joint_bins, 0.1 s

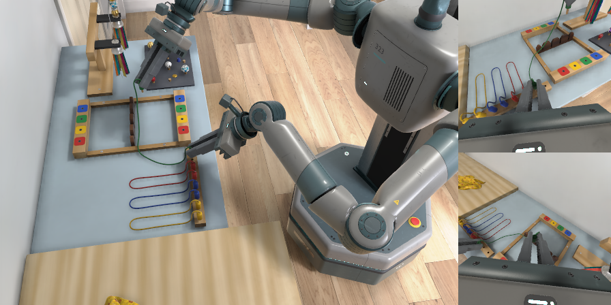R joints 74 56 -48 110 -117 80 33, 727 -336 937, 72 16 -67, 21 -98 -1, 12. L joints 75 14 -71 105 -135 73 46, 681 -137 821, 56 -49 -66, -66 -75 0, 12. Torso joints 481. Base. Camera 981 554 1723, -33 -54 -77, -86 51 1

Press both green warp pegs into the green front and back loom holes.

131 125 127 123 124 131 131 0 136 125 130 126 137 130 126 0 128 128 128 128
